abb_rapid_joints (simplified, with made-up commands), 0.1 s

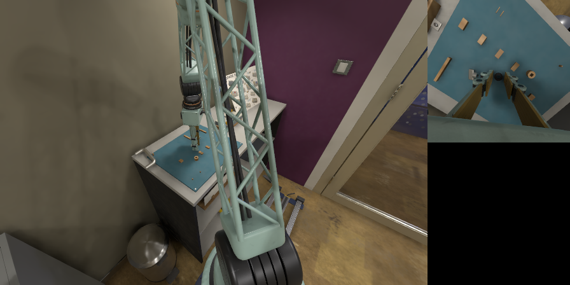R joints 36 29 122 0 29 114, 536 -365 24, 0 0 -100, -50 87 0, 36. Torso joints 46. Head -53 39. Camera 31 142 618, 46 -62 -63, -80 -60 0
MoveAbsJ [35.8,29.2,121.7,-0.1,29.2,114.2], v10, fine, tool0;
g_MoveTo 35.6;
Set_torso [46.0];
Set_head [-53.2,39.3];

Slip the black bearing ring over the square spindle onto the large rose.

MoveAbsJ [35.8,29.2,121.7,-0.1,29.1,114.3], v20, fine, tool0;
g_MoveTo 25.6;
Set_head [-53.1,39.2];
